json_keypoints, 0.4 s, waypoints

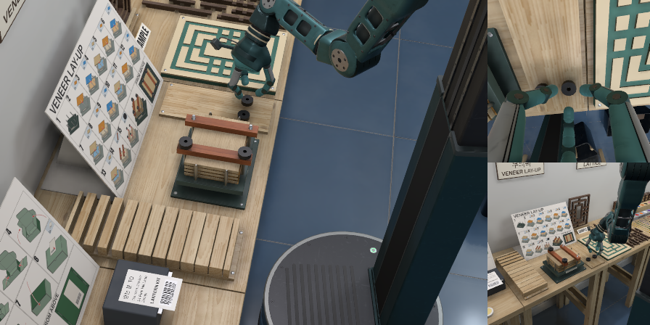R 354 -243 64, 0 0 -100, -73 -68 0, 40, tips 0 -29 153, 25 14 153, -24 14 152. Base. Camera 479 1251 1487, -6 -66 -75, -100 1 7
{"arm": {"points": [354.1, -243.0, 184.0, 375.8, -222.6, 63.9, 331.6, -263.9, 64.1], "thumb": [0.0, -28.8, 152.6], "index": [25.1, 14.5, 152.7], "middle": [-24.1, 13.9, 152.3]}, "base": [0.0, 0.0, 0.000]}

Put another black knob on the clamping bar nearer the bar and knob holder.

{"arm": {"points": [353.2, -242.1, 150.7, 374.4, -222.8, 30.7, 333.4, -261.9, 30.6], "thumb": [0.0, -25.8, 152.6], "index": [22.1, 12.5, 152.7], "middle": [-22.1, 12.9, 152.3]}}
